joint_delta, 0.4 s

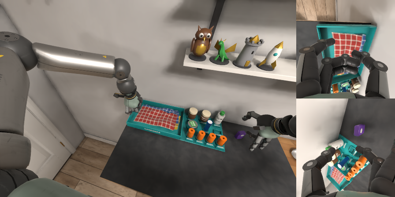R joints 93 69 -101 110 -48 -14 -81, 614 -320 139, 54 18 -82, -73 -39 -56, 48, tips 0 -34 145, 23 102 129, 0 32 147, -23 102 129. L joints 109 44 -122 109 -60 -9 -28, 578 241 116, 31 0 -95, 95 -1 31, 0, tips 0 22 137, 23 -32 146, 0 20 110, -23 20 110. Torso joints 795. Base. Camera 134 24 656, 69 22 -69, 31 -95 0

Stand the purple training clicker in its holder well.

R535517434481563536221501t500500500i500500500m500500500r500500500 L511499495503499507503500t500501501i500499500m500500500r500500501 T495 B500500500
